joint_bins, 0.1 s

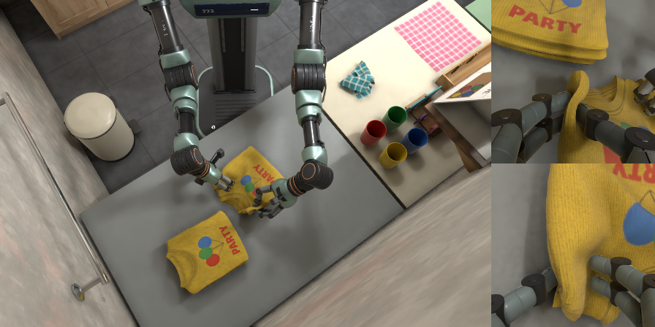R joints 40 -12 68 13 -106 -38, 601 -52 21, -2 38 -93, 65 71 28, 27, tips 0 -21 143, 12 23 145, -12 23 145. L joints 52 -2 47 41 -83 36, 708 59 68, 20 -67 -71, -86 -47 20, 0, tips 0 8 144, 12 -9 146, -12 -8 146. Torso joints 624. Base. Camera 955 -1 1197, -33 2 -94, 4 100 1

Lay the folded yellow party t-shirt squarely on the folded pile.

127 128 129 130 130 128 56 128 127 128 128 128 128 128 128 128 128 128 128 128 128 128 0 128 128 128 128 128 128 128 128 128 128 128 128 128
